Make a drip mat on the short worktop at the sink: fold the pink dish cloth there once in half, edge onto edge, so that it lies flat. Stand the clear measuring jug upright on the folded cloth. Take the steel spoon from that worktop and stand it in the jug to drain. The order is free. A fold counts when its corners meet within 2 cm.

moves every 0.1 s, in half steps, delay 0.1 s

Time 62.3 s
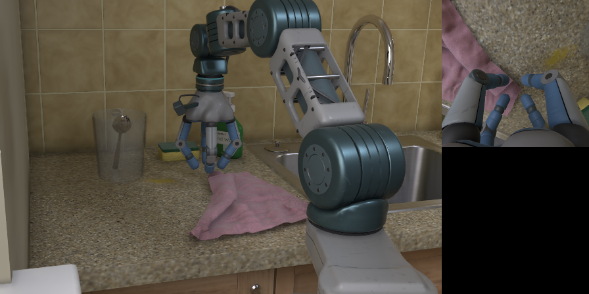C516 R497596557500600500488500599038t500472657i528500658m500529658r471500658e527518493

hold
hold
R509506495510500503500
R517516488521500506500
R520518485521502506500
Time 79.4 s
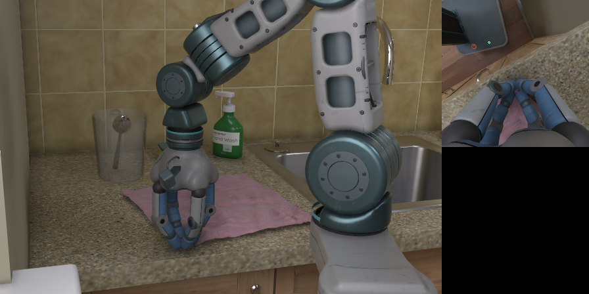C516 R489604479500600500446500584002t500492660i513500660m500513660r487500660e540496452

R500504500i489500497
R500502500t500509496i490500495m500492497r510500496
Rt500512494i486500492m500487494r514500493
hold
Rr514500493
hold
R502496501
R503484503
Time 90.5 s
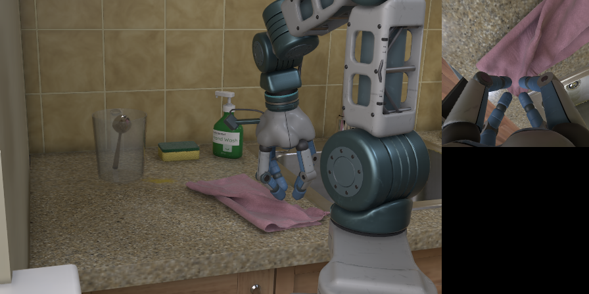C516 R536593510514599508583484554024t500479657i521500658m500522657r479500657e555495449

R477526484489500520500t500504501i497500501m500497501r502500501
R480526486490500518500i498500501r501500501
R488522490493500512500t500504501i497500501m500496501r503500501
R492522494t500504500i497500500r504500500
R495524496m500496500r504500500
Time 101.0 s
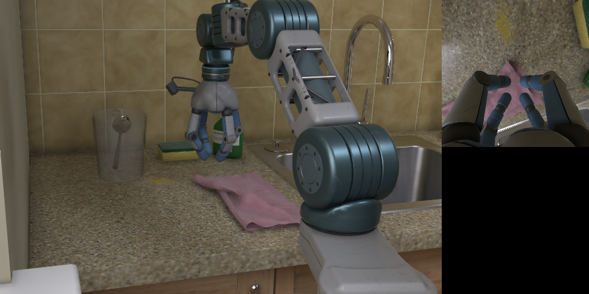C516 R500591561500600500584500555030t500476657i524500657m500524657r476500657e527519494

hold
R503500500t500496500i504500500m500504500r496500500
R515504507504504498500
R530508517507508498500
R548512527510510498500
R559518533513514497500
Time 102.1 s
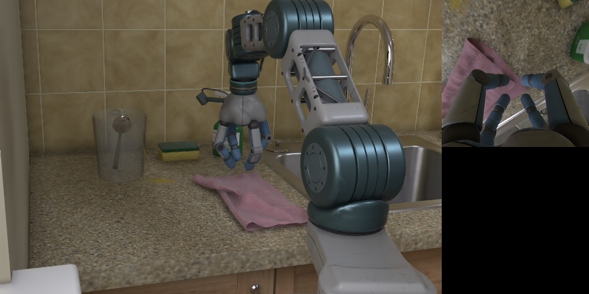C516 R517599571503599510590493544038t500472657i528500658m500528657r472500657e533519496

hold
hold
hold
R498486490500500503500t500494500i506500500m500506500r494500500
R494474479498500506500t500482500i518500500m500518500r482500500
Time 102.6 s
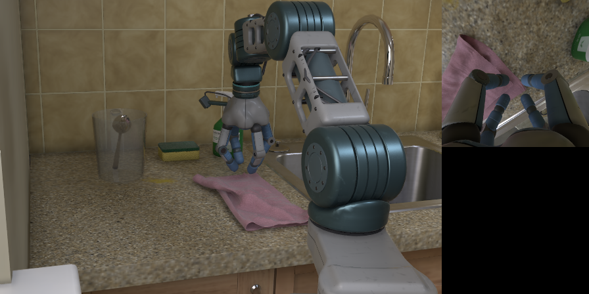C516 R518600571503599510590493544038t500471657i528500658m500528657r472500657e534520497

R486470463498500509500t500471500i529500500m500529500r471500500
R481474451498500512500t500473500i528500500m500528500r472500500
R477484440499500514500e531462459
R476496431496498515500e531466459
R476502428496498515500m500504500r496500500
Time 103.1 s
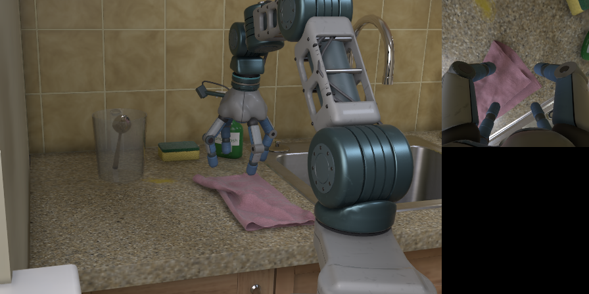C516 R513594559494599509590501544101t500439658i560500658m500560658r440500658e539511488

R472504430496498515500t500499500
R474508434497500513500
R479514444495500512500
R486526460
R492534475i501500500
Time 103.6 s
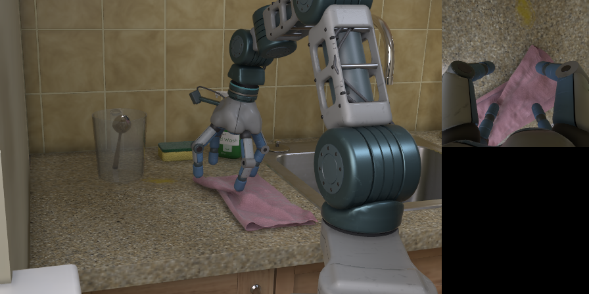C516 R506597542483598507589513545105t500438658i562500658m500562658r438500658e543504478

R496532489
R498524496
hold
R500504500502500501500
hold
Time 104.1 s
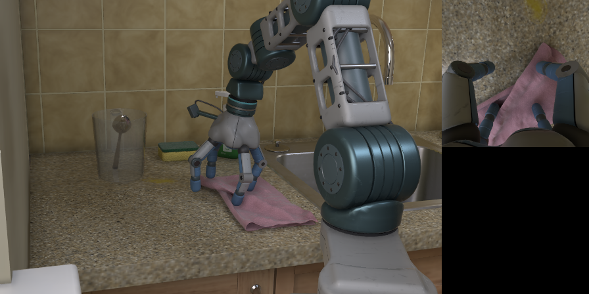C516 R506603540482598506588513545105t500438658i562500658m500562658r438500658e542504478

hold
R500502500500500500500r499500500
R499502502t500495500i505500500m500506500r494500500
R497502503500502500500m500507500r493500500
R495502506500506500500t500495500i505500500m500508500r491500500
R494500508500506500500t500494500i507500500m500511499r488500499
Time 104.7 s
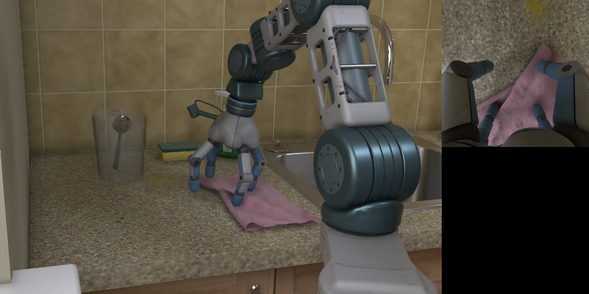C516 R505603540482598506589513544112t500434658i565500658m500565658r436500658e542504479

R492500506502506501500t500494500m500510499r488500499
R492500506502506501500t500492500i509500500m500514499r485500499
R494500508500506500500m500511499
R494500508500506500500t500491500i509500500m500509500r486500499
R494498508i507500500r492500500
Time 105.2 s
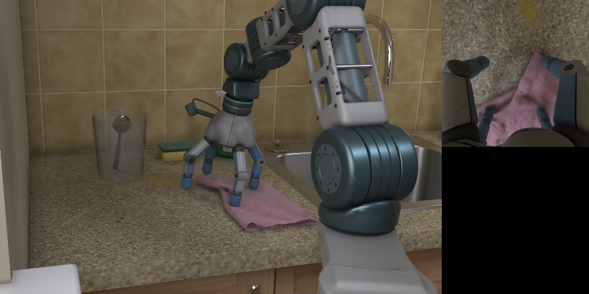C516 R504603542483598507591513539136t500425658i575500658m500580657r419500657e540505480

R494498508502504501500t500491500i510500500m500509500r490500499
R494500508502504501500t500493500m500506500r495500500
R494498508500504500500t500491499i509500499m500506500r496500500
R495498506500504500500t500494500m500504500r498500501
R496498505i504500500r500500501
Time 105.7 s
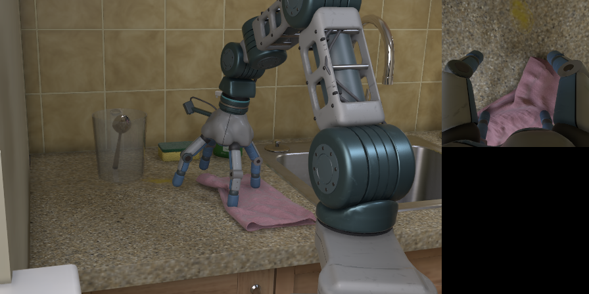C516 R502602544483598508592513536159t500412658i587500658m500590657r408500656e539505481

R499496502m500500501r502500501
R500484500
R497470497t500506500i494500500m500493500r507500500
R490460490t500512500i488500500m500488500r512500500
R481456482t500511500i489500500m500489500r512500500
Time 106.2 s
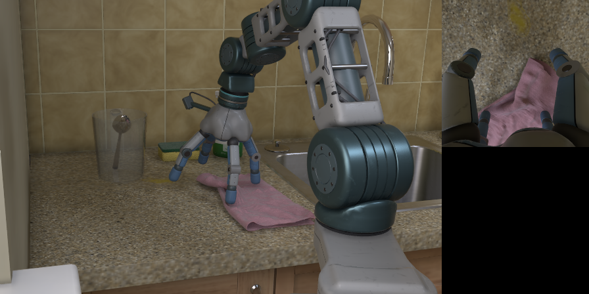C516 R502599545483598508593513535160t500410658i590500658m500591658r410500658e539505480

R470454470t500511500i489500500m500489500r512500500
R464454462t500504500i498500500m500497500r503500500
R467464465t500503500i495500501m500494501r506500501e499488473
R478474474t500503500i496500500m500496500r504500500
R490486487i497500500
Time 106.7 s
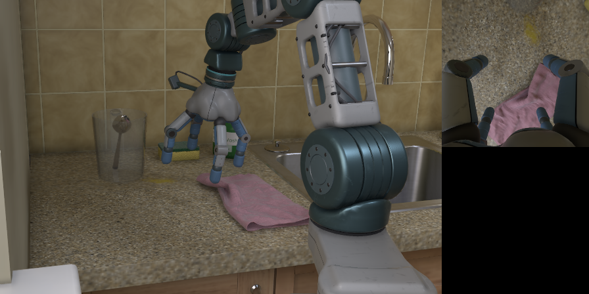C516 R494588537483598509593513535135t500424658i577500658m500578658r423500658e538501472

Rt500503499i498500499m500497499r503500499
Rt500500499m500500499r501500500
Rt500504500i493500500m500494500r507500500
R500502503t500502500i498500500m500497500r503500500
R508506512500506500500t500505500i496500500m500495500r504500500
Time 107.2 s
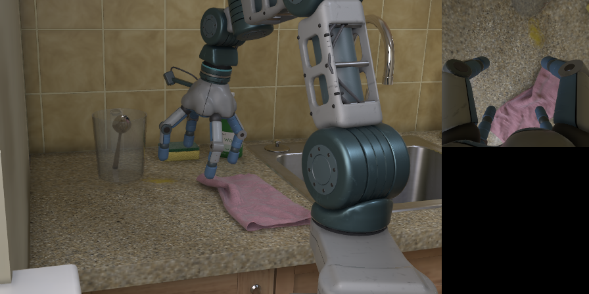C516 R493586536483598508593513535126t500427657i573500658m500573657r429500658e538500471

R518512522500512500500t500507500i496500500m500496500r502500500
R528520536500518500500t500504500i494500500m500494500r506500500
R534524544500522500500t500505500i496500500r504500500
R538526549500522500500t500505500i496500500m500495500r505500500
R539526547500522500500t500505500i496500500m500495500r505500500
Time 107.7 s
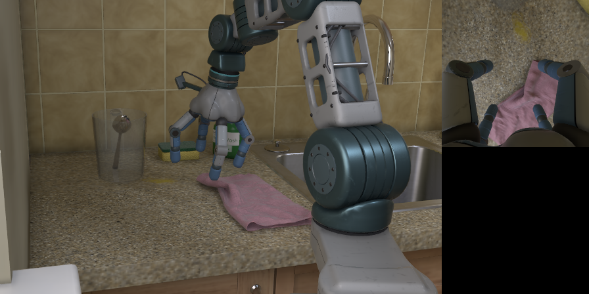C516 R498590543484598510596513524112t500435657i566500658m500565658r435500658e538502475

R534530541500520500500t500504500i496500500m500495500
R526534534500516500500i495500500
R518536525t500504500i495500500m500495500r505500500
R513536516t500501500i498500500m500499500r501500500
R506530508503500500500
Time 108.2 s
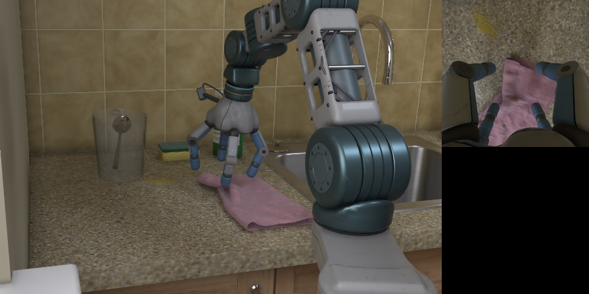C516 R506598553486598511599514508100t500441657i560500658m500559658r440500658e539507483

R502524501t500494500i504500500m500505500r495500500
R497512500500504500500m500505500
R495504503500506500500t500495500i505500500m500505500r495500500
R493502505500506500500t500494500i506500500m500509500r491500500
R492502506502506501500i506500500m500509500r491500500
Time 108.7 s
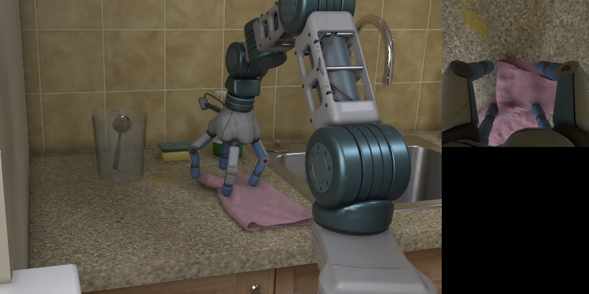C516 R507603554486598512599513506106t500436657i563500658m500562657r438500657e538508485

R492502506502506501500t500493500i508500499m500514499r487500499
R493502505500506500500i506500500m500512499r489500499
R493502505500506500500t500492500i509500500m500515499r485500499
R495500506500506500500t500495500i506500500m500512499
R495500506t500491500i509500500m500515499r486500499
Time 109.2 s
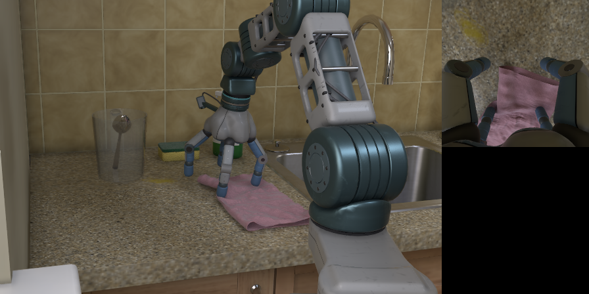C516 R505603556487598513599513501129t500427657i572500658m500576657r424500657e536509486

R493500505502504501500m500511499r489500499
R493498505502504501500t500491500i509500500m500513498r487500498
R493498505500504500500
Rm500502500
R499496502m500494502r505500501
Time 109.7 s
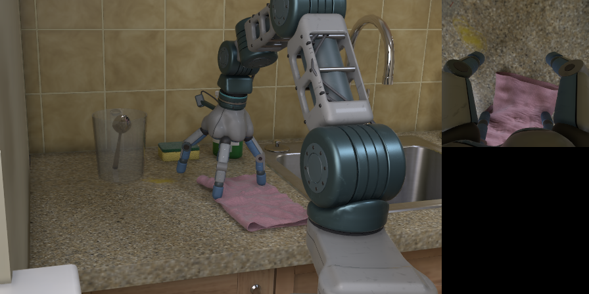C516 R503602557487598514599513497160t500415658i584500658m500594655r407500656e535510487

R502484501m500491502r508500502
R500474500t500506500i494500500m500491502r510500502
R495466493t500512500i488500500m500486501r515500501
R489462485t500512500i488500500m500487501r514500501
R479462472t500504500i496500500m500488500r512500500e502484473
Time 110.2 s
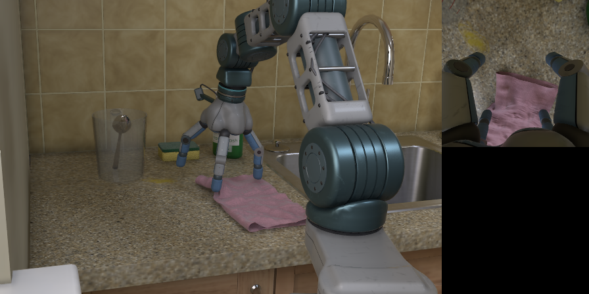C516 R503598557487598514599513497145t500420658i580500658m500584658r416500657e535508485

R468462463t500503500i496500500m500496500r505500500
R465462458t500502500m500496500r503500500
R465464458t500504500i495500500r504500500
R473472467500500500500t500501500i498500500r502500500
R482480478t500503500i495500500m500496500r506500500
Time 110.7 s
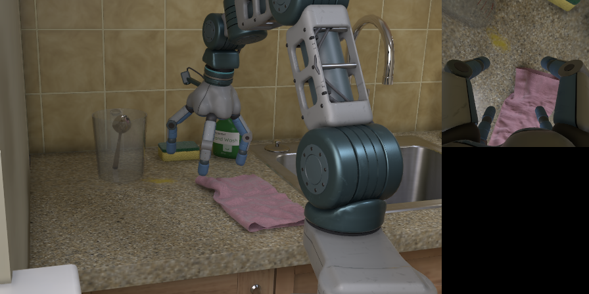C516 R495588548487598514599513497126t500428658i572500658m500573658r427500657e534503477

R490490490t500499500i501500500m500500499r499500500
Rt500499500i501500500r499500500
Rt500499500
Rm500501500
R501500498t500506500i495500500m500493500r506500500
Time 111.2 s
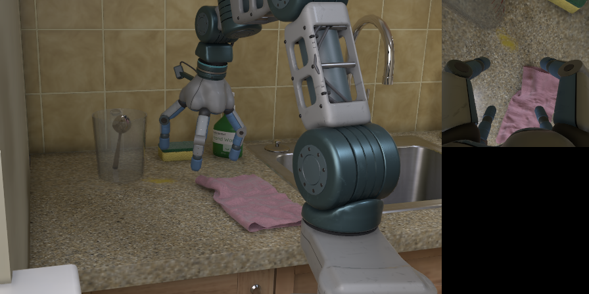C516 R493585545487598514599513497125t500428658i571500658m500572657r429500657e533502474

R508502494498494499500t500512500i489500500m500487501r512500500
R517504486498486496500t500512500i489500500m500487500r512500500
R527506476498478493500t500512500i489500500m500488500r512500500
R535508469498472490500t500512500i489500500m500488500r512500500
R541510466497468487500t500512500i488500500m500488500r512500500
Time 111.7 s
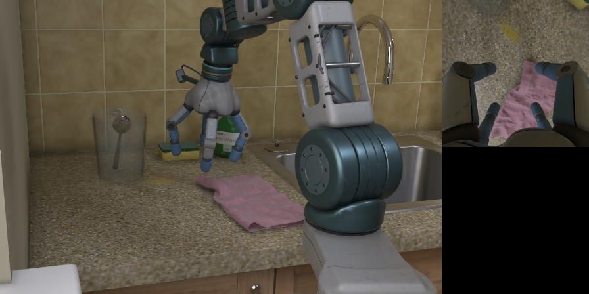C516 R497586541489599512599510508096t500443658i559500658m500558657r442500658e535501473

R540512463497464487500t500510500i488500500m500489500r511500500
R542510462497464487500t500505500i495500500m500495500r505500500
R542510462496466486500t500503500i495500500m500496500r504500500
R543512463496466486500t500503499i495500499m500496499r504500499
R542512465496466489500t500507498i490500498m500491498r509500498
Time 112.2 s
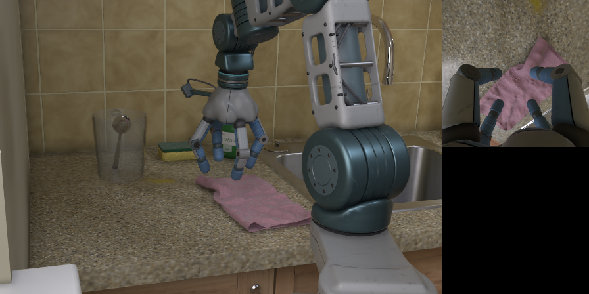C516 R508589531498600507592499539073t500454658i548500658m500546658r453500658e540499467

R542510465496466489500t500501500i498500500m500499500r501500500e525494482
R540510463496466486500t500498501
R540512463496466486500
R539512462497466487500
R542510462497466487500
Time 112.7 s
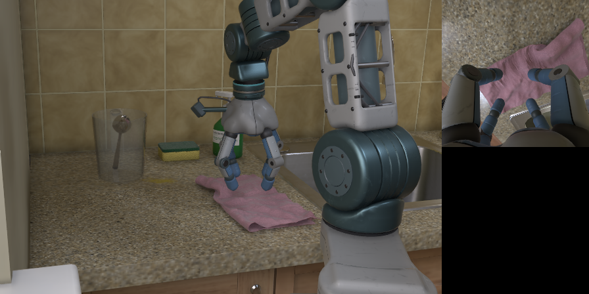C516 R519592522507600505574492566069t500456658i544500658m500544657r456500657e545497462

R542512465497466487500
R534518471496468489500
R527526476496470489500
R521532481496474489500
R514534486498478490500
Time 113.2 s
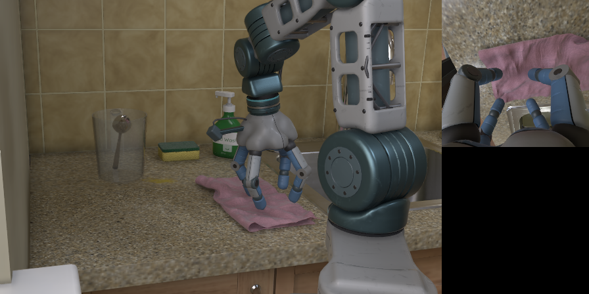C516 R529597514515599506550487585070t500455658i544500658m500544657r456500657e549496456

R508530491499486494500
R503524497
hold
R500504500
hold
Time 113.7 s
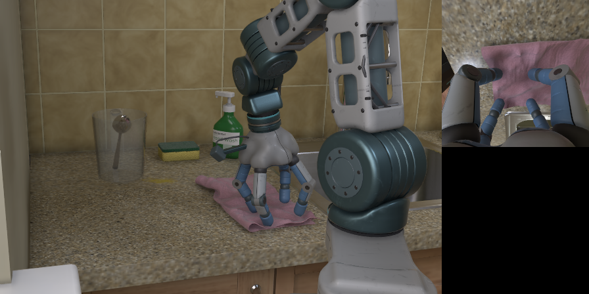C516 R531603512518598506543486589070t500455658i544500658m500544657r456500657e547496458

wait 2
R498498499
R494498498500502500500t500500499
R491500495500504500500
R491500495500506500500
R491500495500506500500
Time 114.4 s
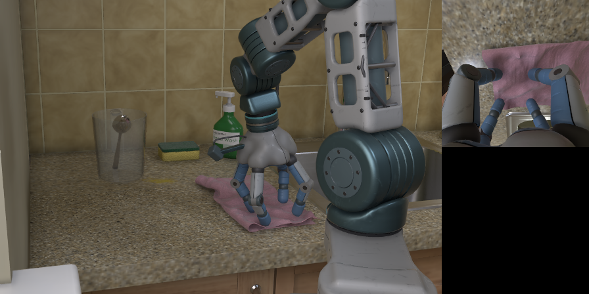C516 R529603512518598506544486589070t500455657i544500658m500544657r456500657e547496458

R491500495500508500500t500500501
R491500495500506500500
R491500495500506500500
R491498495500506500500
R493488496
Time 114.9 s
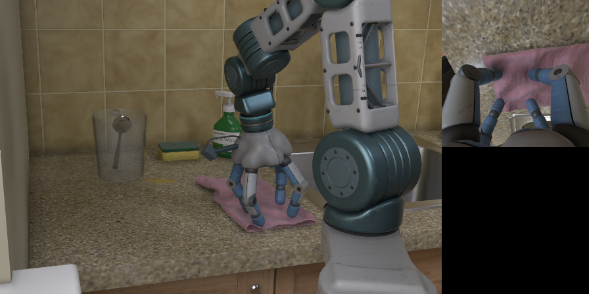C516 R527603510519598505550486586070t500455658i544500658m500544657r456500657e545496458

R496478499
R493470499
R484466500
R470466499
R460466498
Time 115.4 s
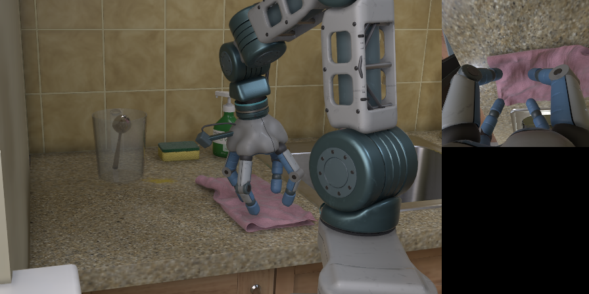C516 R524596510518598505551486585070t500455658i544500658m500544657r456500657e546496456

R466474498e492502504
R476482498
R490490500
R494496501
hold
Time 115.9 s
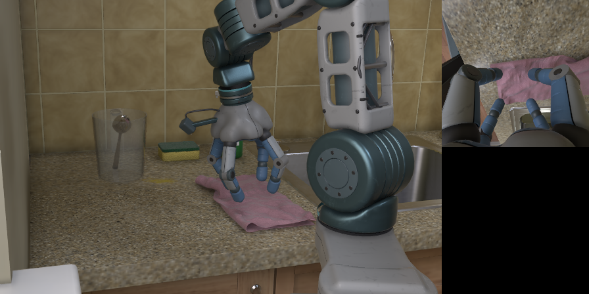C516 R517591510519598505551486585070t500455658i544500658m500544657r456500657e544496455

hold
R517504504500498500500
R536506509500496500500
R561508517500492500500
R578510522500488500500
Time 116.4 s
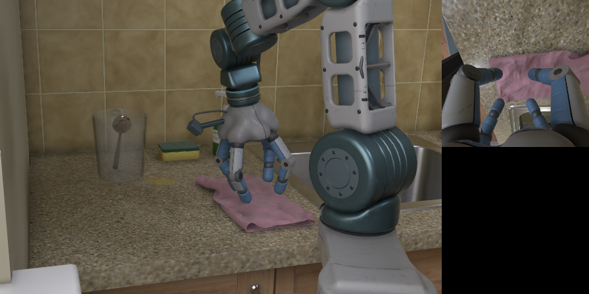C516 R522592511519598505549486586070t500455658i544500658m500544657r456500657e546496455

R588512523500486497500
R588512523500486497500
R582516520501488498500
R570518519501490498500
R546526510
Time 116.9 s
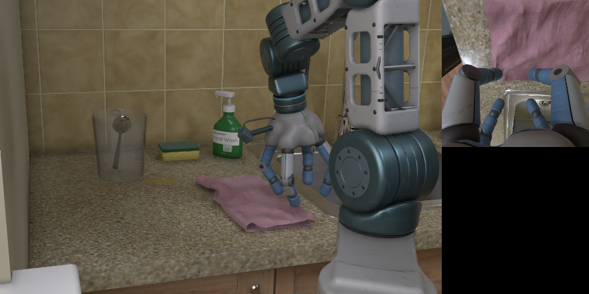C516 R544595517519598507538486591070t500455658i544500658m500544657r456500657e555496455

R522534505
R506532502
R503524500
R497512497502504501500
R492504494502506501500
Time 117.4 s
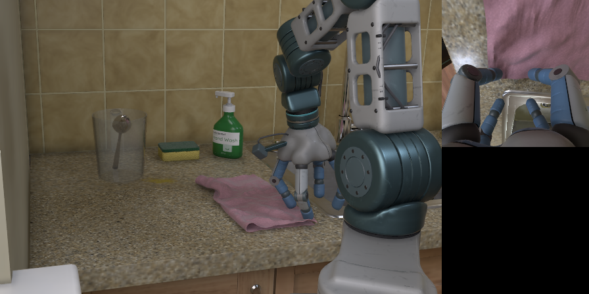C516 R549603518519598508537486592070t500455658i544500658m500544657r456500657e555496458

R489500494500508500500
R489500494500508500500
R489500494500508500500
R491498492500508500500
R494486495
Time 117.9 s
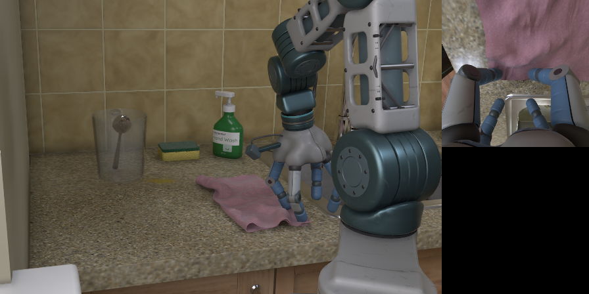C516 R547603516520598507543485589070t500455658i544500658m500544657r456500657e554496458

R496474499
R487468503
R475470508e498500499
R457472514
R448476517
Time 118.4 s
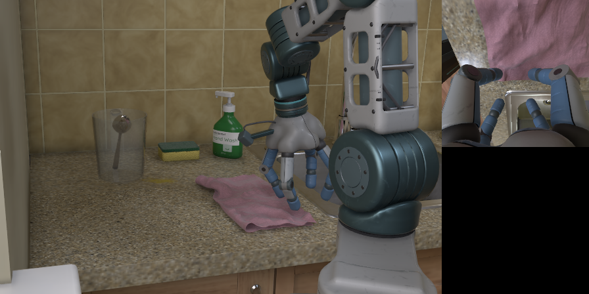C516 R542596517520598507545485588070t500455658i544500658m500544657r456500657e554496456

R450482513
R464488509
R483492504
hold
hold
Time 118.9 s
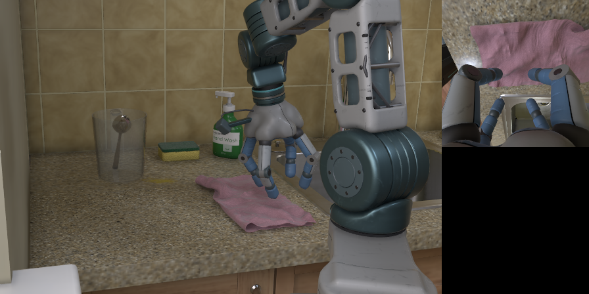C516 R533592520520598506545485588070t500455658i544500658m500544657r456500657e549497459

hold
R490500512t500489500i512500500m500512500r489500500
R479500529500496500500t500477500i524500500m500524500r477500500
R465500549500492500500t500471500i529500500m500529500r471500500
R456500560500490500500
R450498567500490500500t500490499
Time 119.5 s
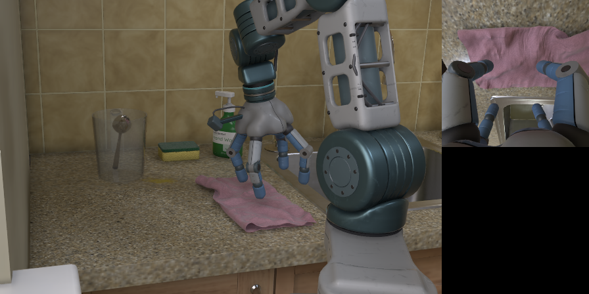C516 R528592527519598507542486590118t500430658i568500658m500568658r433500658e545498463

R449500569501490498500
R453502567503490500500
R455504561503490500500
R466516547
R477532531500496500500
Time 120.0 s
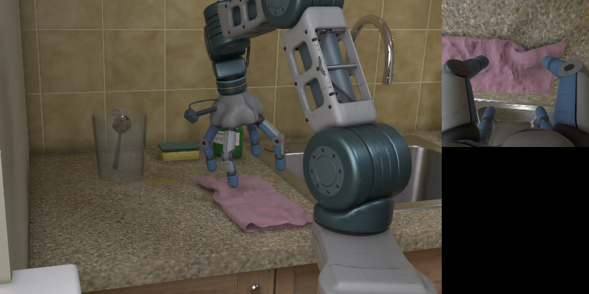C516 R516593545519598508534485593131t500425657i575500658m500575658r425500658e532505477

R486536517
R494532511
R496528505
R500522500t500496500i504500500m500504500r496500500
R502512501502502501500
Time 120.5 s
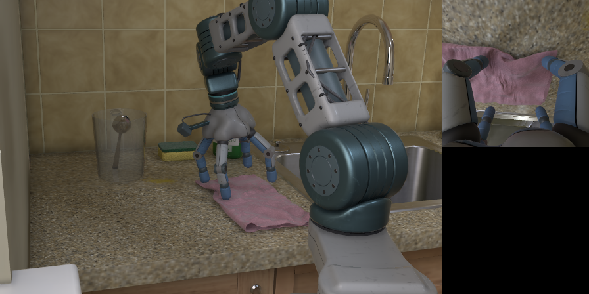C516 R513601548519598508533486593131t500425657i575500658m500575658r425500658e527510483

R505504504502504501500t500495500i506500500m500506500r494500500
R508500506500506500500t500495500i508500500m500506500r494500500
R506500508500506500500t500494500i509500499m500506500r494500500
R508500506501506498500t500493500i510500499m500507500r494500500
R506498505t500494500i509500499m500506500r494500500
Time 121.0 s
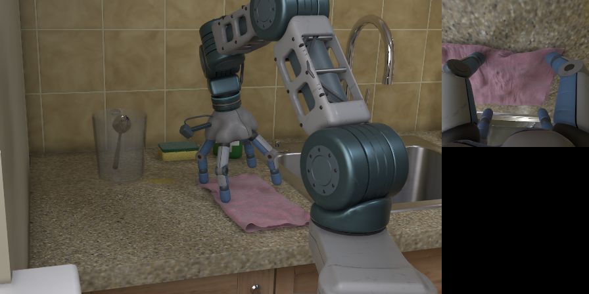C516 R514602550519598508536485592148t500416657i584500658m500583658r417500658e528510484

R506498505500504500500t500492500i511500499m500507500r493500500
R505500507500504500500t500493500i507500499
R505498504i502500500
R500496500i498500500
R498484499t500503501i494500503m500495502r505500502
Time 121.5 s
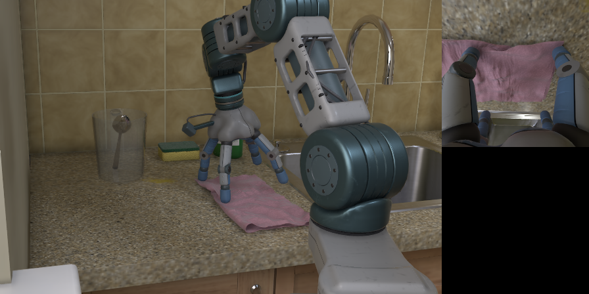C516 R516602551519598508539485591160t500406657i595500657m500591657r409500658e528511485

R498470499t500507502i489500504m500490503r510500503e504498495
R491460495t500508502i489500504m500489503r511500503
R483456489m500492502r508500502
R464454478t500506498i496500497m500497497r503500497
R451454468t500507498i496500497m500496497r504500497
